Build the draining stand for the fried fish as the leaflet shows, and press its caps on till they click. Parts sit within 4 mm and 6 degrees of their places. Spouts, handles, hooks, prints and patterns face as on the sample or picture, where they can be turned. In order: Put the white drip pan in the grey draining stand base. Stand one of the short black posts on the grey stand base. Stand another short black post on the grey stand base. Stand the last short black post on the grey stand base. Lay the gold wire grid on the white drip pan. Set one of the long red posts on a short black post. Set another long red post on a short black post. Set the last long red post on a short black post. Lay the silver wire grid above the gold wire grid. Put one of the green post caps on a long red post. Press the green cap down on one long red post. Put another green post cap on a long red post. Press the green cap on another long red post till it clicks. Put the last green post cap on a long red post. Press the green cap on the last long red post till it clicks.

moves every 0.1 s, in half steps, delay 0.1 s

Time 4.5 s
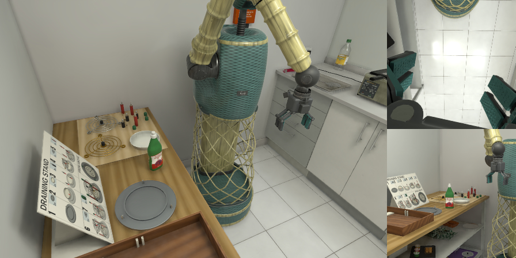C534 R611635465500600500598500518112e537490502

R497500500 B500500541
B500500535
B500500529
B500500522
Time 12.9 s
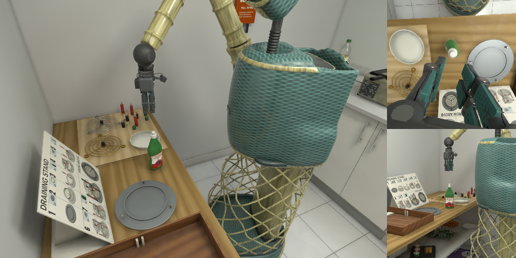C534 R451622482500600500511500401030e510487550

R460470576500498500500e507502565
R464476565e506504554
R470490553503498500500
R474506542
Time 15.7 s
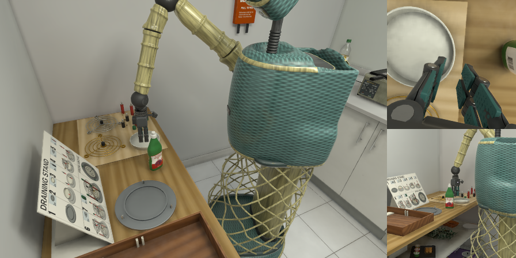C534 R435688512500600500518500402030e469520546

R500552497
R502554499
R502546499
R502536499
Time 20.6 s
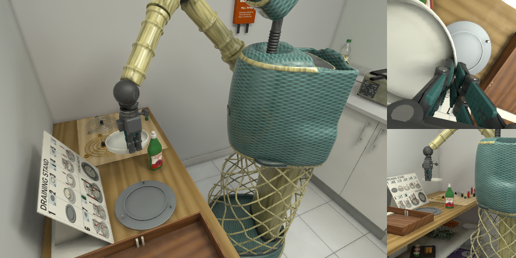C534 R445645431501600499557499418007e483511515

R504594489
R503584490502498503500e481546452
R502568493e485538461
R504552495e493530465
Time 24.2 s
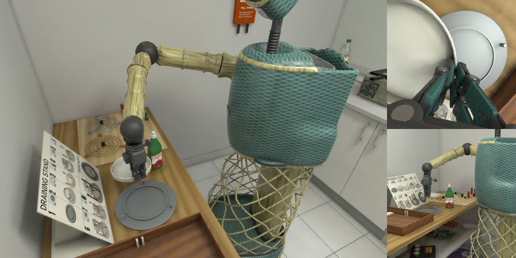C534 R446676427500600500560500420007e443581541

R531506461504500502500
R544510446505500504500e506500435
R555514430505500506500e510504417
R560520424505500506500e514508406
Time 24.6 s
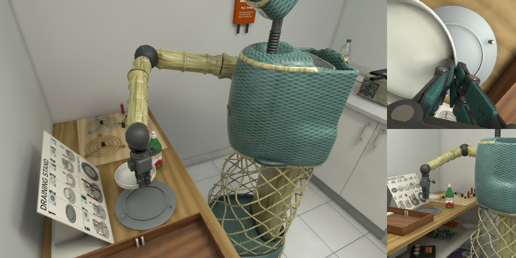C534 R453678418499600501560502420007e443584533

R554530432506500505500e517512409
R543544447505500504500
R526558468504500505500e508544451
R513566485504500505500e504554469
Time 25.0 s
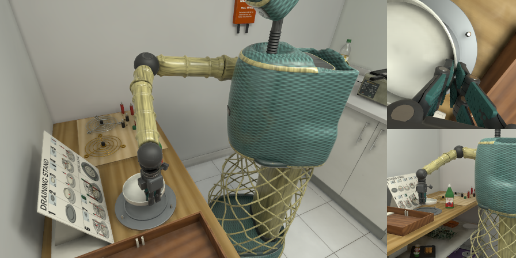C534 R464687404497600505560506420007e446587514

R505560494e502542483
R502548499504500502500
R501536502
R501528502502500503500
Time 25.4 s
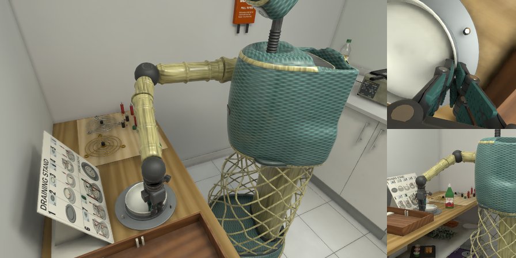C534 R465700403496600506560508420007e447598509

R498520501
R500514503
hold
hold
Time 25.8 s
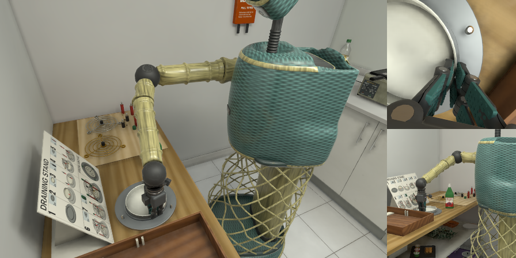C534 R464703403495600506560508420007e447599507

R503510500500502500519
hold
hold
hold
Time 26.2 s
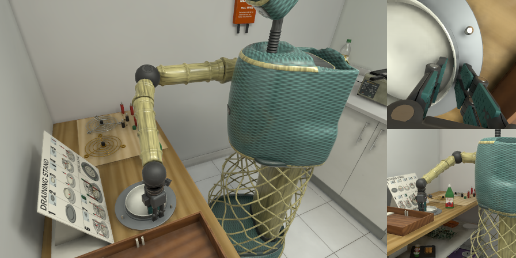C534 R465704403495600506560508420026e447600507

R501500502e497506502
R501490502e497502510
R500480503
R495470506
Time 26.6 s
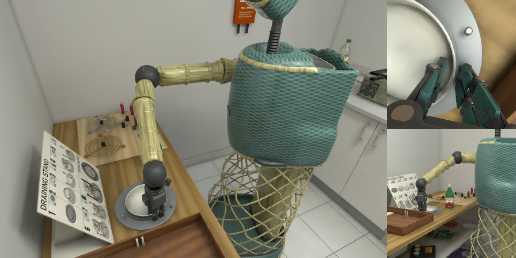C534 R465703403495600506559508420026e447600508

R489464516500500500509
R477460533e489476541
R468456550
R457452565
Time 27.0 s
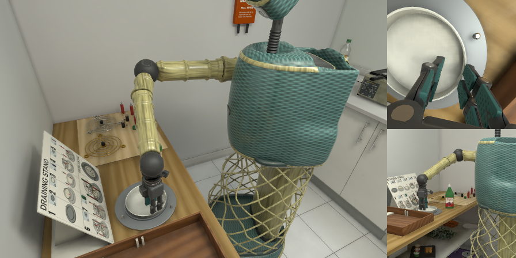C534 R461695408495600506559508420035e446595513

R453446574e487462585
R451446578499500498500e489470591
R451450580e493466590
R450452583e496470591
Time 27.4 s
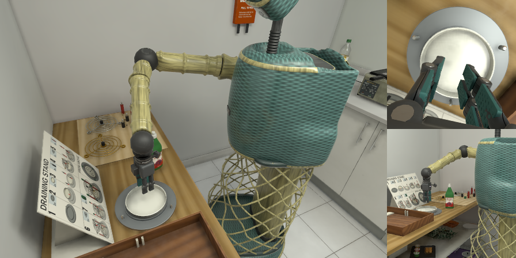C534 R451683425495600505559507420035e443587531

R451454585500500497500e500472593
R451460588e504474595
R449464589e507480592
R452470589499500498500e511482594
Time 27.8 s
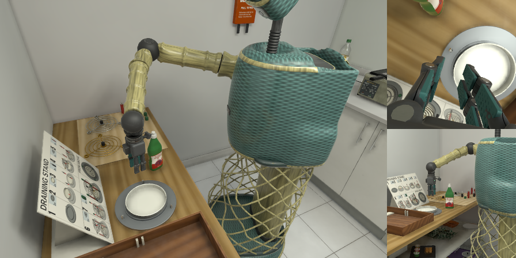C534 R440674444496600505560506420035e443580552

R455474592e514488595
R456480594e517490592
R455484597e521492590
R457490598499500498500e525496592
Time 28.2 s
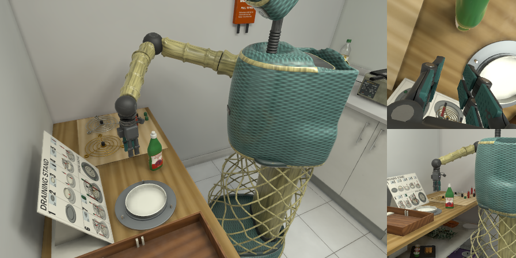C534 R430668464497600504560505420035e446577573

R457494598e527500588
R459498599e529502584
R459502599e530508583
R461506597500500497500e531510577
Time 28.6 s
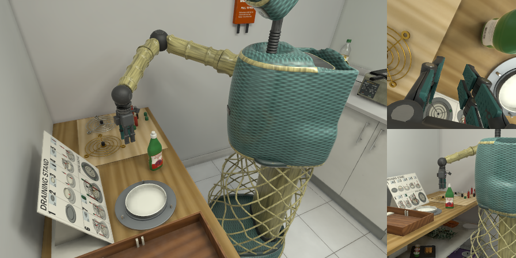C534 R421667486497600502560504420035e452577594

R462508599e533510573
R463510601e536514573
R465514599500500500500e536512568
R465516597e537514565
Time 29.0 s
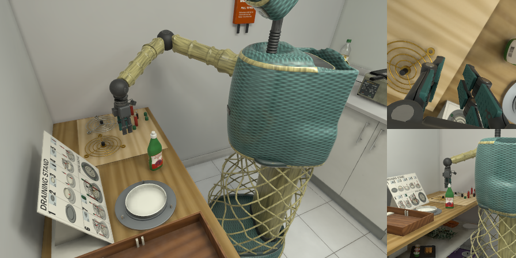C534 R412669508499600502560502420035e459580611

R465516599500500500500e538516564
R465514599499500498500e537512555
R465516599e537512552
R464514598e536512548
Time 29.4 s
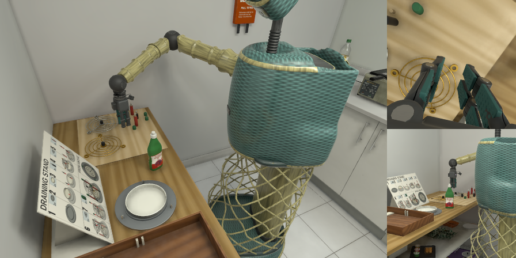C534 R404673530500600501560501420035e468583624

R462514599500500500500e534516545
R464514598e534514542
R465512597e528514534
R467510588
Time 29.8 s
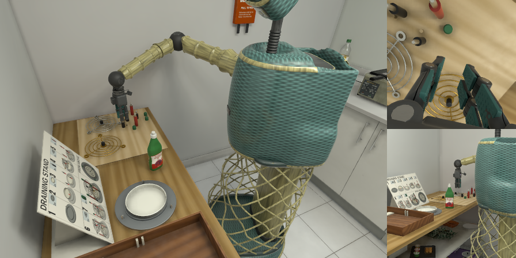C534 R396676552500600500560500420035e475587634

R468506577
R474504565
R481502547e512508513
R487500532
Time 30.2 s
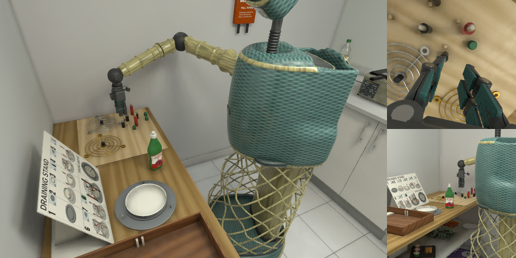C534 R389678569500600500560500420035e480588639

R493500518
R496498505500502500500
hold
hold
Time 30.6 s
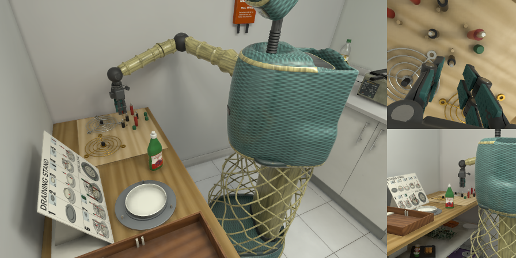C534 R388678572500600500559500420035e481589641

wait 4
R500498497
hold
hold
hold
R500506500
R500518500
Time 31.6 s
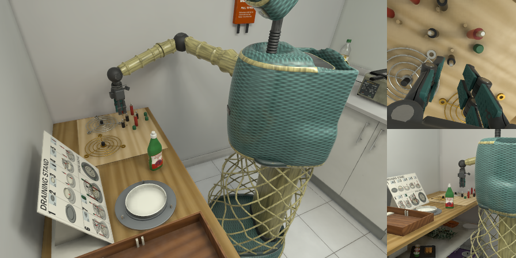C534 R388678572500600500559500420035e481589640

R500536497
R500552497
R499560498e490528493
R499558498e490532493
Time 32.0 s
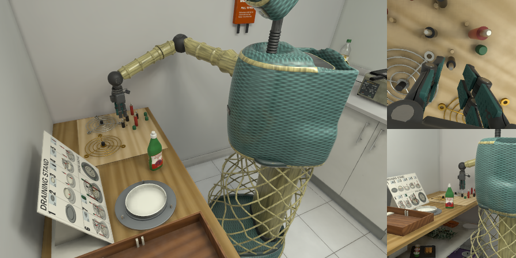C534 R388686572500600500559500420035e479591639

R502552499
R502540499
R502526499
R500514497
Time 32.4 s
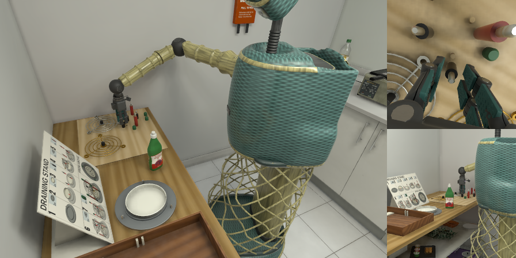C534 R388697572500600500559500419035e478597638

R502506499
hold
hold
R500498500500498500465
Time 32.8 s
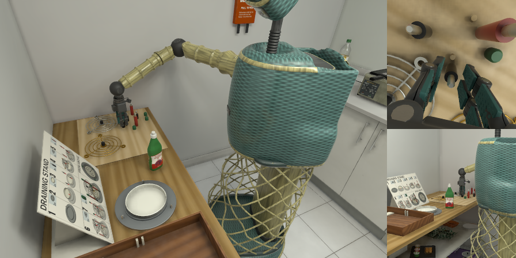C534 R388699572500600500559500419035e477597638

hold
hold
R502500499
hold
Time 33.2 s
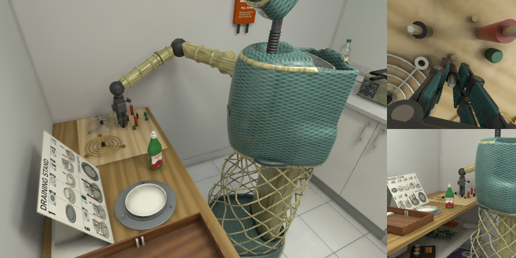C534 R388699572500600500560500420018e477597638

hold
hold
R500490500
R500482497
R502478483
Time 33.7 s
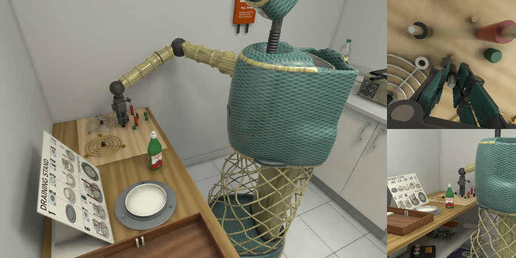C534 R388698572500600500560500420017e477597638

R506478468e496494495
R512478446e486494485
R514478426e480488477
R517476409e474486469
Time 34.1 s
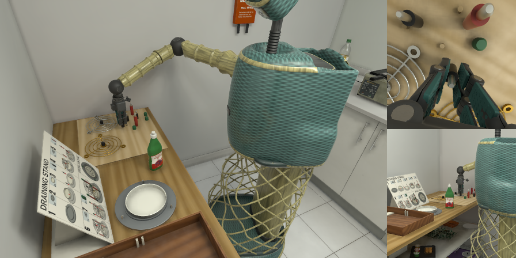C534 R389693563500600500560500420017e476595636

R521478401e471488465
R523478397500498500500e465490457
R523480397500496500500e465486454
R524484396e463488448
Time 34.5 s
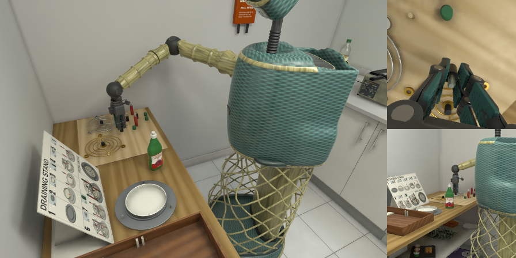C534 R394689542500600500561500421017e469592628

R523482397499496498500e464490447
R523482397499496498500e464496447
R524484396500496500500e465494444
R524488399500496500500e464490437
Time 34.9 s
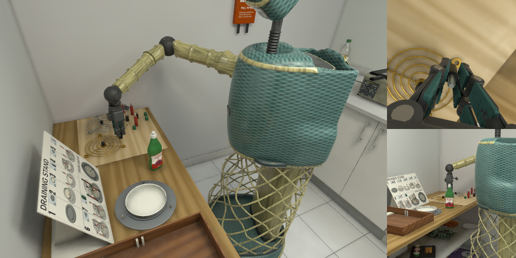C534 R399685519500600500563500422017e461590616

R524490399500496500500e466496435
R523488397498496501500e468496434
R525490398498496501500e468494429
R527492397500496500500e471494429
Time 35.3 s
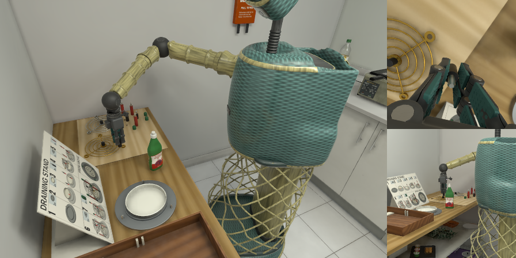C534 R404683497500600500565500424017e453589602

R525492398500496500500e471502422
R525494398e475498424
R525494398497496500500e477498420
R526494395e479502420
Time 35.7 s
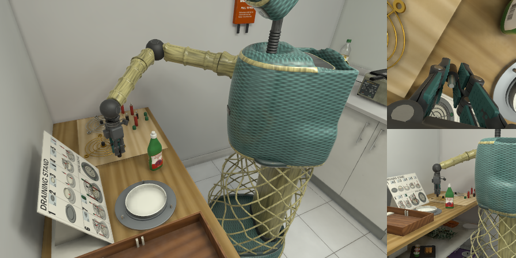C534 R410682474500600501567500426017e447588584

R526494395500496500500e481506416
R525496398500496500500e485502414
R524496399500496500500e488504411
R525496398498496501500e491508412
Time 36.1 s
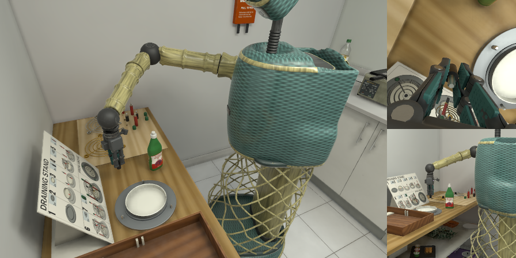C534 R415680451501600500570500428017e443588565

R525496398498496501500e495506414
R524496399e498504408
R525498398500496500500e501510406
R525500398e506508405
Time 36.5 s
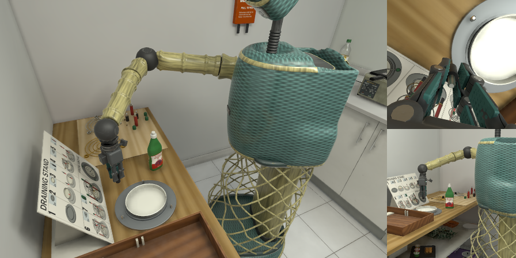C534 R421680429501600500571500430017e441590545

R522500400498498501500e509510406
R521504409e511514419
R519508420e513514428
R516512435e512518436
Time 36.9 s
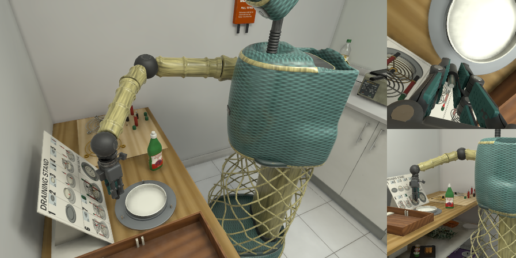C534 R426681408501600500573500431017e443592524

R512510450e510512454
R507508467e507508467
R504506482e504510482
R502504493e501506492
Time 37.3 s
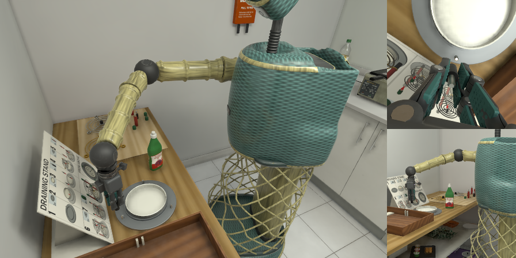C534 R428683398500600500572500431017e446595513

hold
hold
hold
hold
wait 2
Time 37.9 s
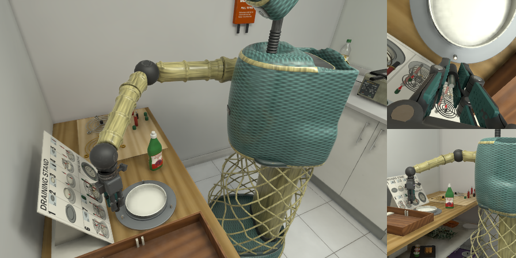C534 R428683397500600500573500431017e446596512

R500500503
hold
hold
hold
R506508501
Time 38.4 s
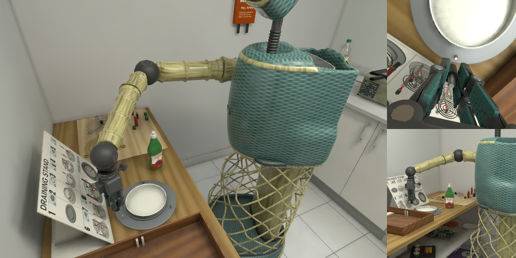C534 R428683398500600500572500431017e446596512

R511518502
R517534502
R520542503e500522503
R512542503e499528498
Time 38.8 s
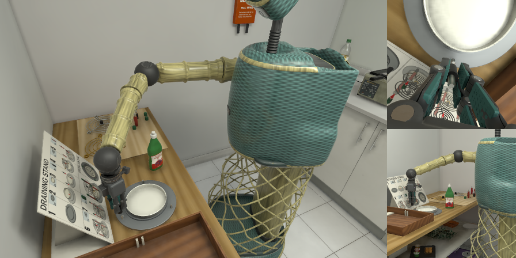C534 R431689398500600500573500431017e446597512

R501536502
R500532500
R503536500
R502526499
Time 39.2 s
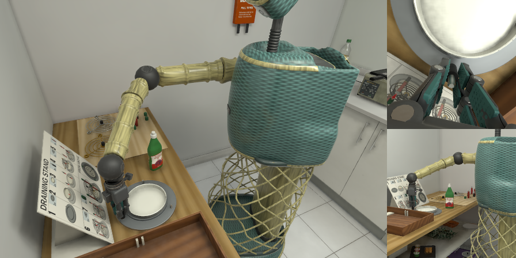C534 R431696398500600500572500431017e446602511

R502524499
Re500514500
hold
R502516499500498500500
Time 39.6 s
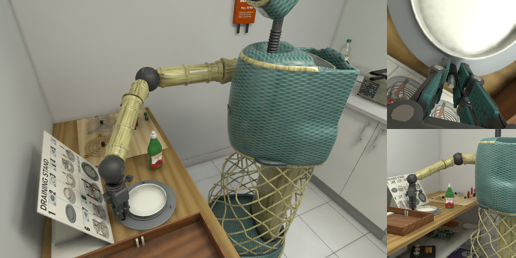C534 R431698398500600500572500431017e446604511

hold
R502516499500500500500
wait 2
R502520499
R502524499
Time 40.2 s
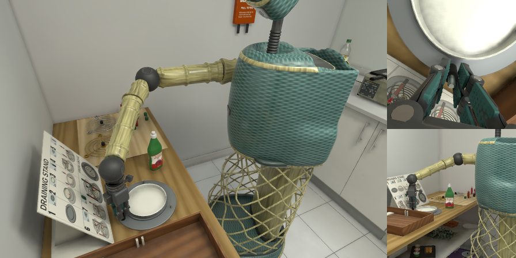C534 R431698398500600500573500431017e446604511

R502526499
R502530499
hold
hold
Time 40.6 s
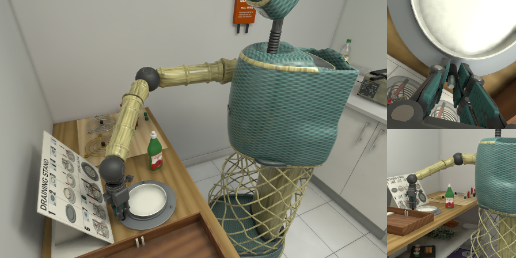C534 R431699398499600500573500431018e446604511

hold
R500520500
R500512500
R500506500
R500502500500500500515
